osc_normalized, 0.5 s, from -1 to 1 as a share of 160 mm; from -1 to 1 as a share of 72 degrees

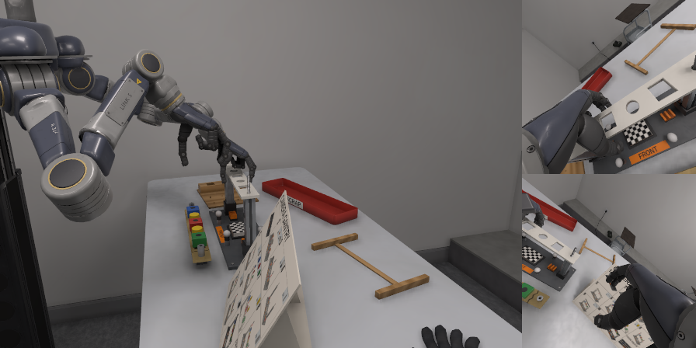R 431 -212 1103, 0 0 -100, 100 2 0, 67, tips 15 6 125, 24 88 125, 7 87 125, -10 40 66, -21 39 60. L 555 97 950, -3 -2 -100, -100 -5 3, 67, tips 15 -6 124, 24 -88 125, 6 -88 125, -10 -41 66, -21 -39 59. Base. Camera 372 -1140 1340, 20 94 -29, 98 -21 -2

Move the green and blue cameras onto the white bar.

[-0.006, 0.099, -0.027, 0.000, 0.000, 0.000, -0.39, 0.000, 0.000, 0.000, 0.000, 0.000, 0.000, 0.000, 0.000, 0.000, 0.000, 0.000, 0.000, 0.000, 0.000, 0.000, -0.002, -0.001, 0.150, 0.000, 0.000, 0.000, -0.41, 0.000, 0.000, 0.000, 0.000, 0.000, 0.000, 0.000, 0.000, 0.000, 0.000, 0.000, 0.000, 0.000, 0.000, 0.000, 0.000, 0.000, 0.000]
